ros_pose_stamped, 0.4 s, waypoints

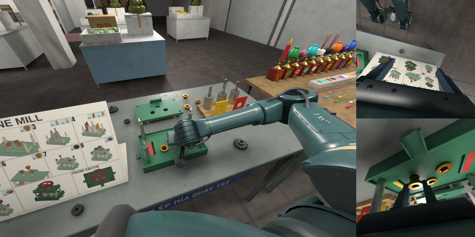R 449 -172 865, 54 -15 -83, 26 97 0, 34. L 300 301 1070, 0 1 -100, 0 100 1, 110. Base. Head -21 41. Camera 108 -30 1312, 70 -26 -66, -35 -94 0
right_pose: {position: {x: 0.4486, y: -0.1719, z: 0.8653}, orientation: {x: 0.126, y: 0.948, z: -0.041, w: 0.290}}
right_gripper: {position: 0.0343}
left_pose: {position: {x: 0.3001, y: 0.3015, z: 1.0702}, orientation: {x: -0.001, y: -1.000, z: -0.004, w: 0.002}}
left_gripper: {position: 0.1100}
base: {forward: 0.0000, left: 0.0000, turn_left: 0.000}
head: {pan: -0.360, tilt: 0.722}

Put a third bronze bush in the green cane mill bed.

right_pose: {position: {x: 0.4484, y: -0.1720, z: 0.8547}, orientation: {x: 0.126, y: 0.948, z: -0.040, w: 0.290}}
right_gripper: {position: 0.0000}
base: {forward: -0.0001, left: -0.0002, turn_left: 0.000}
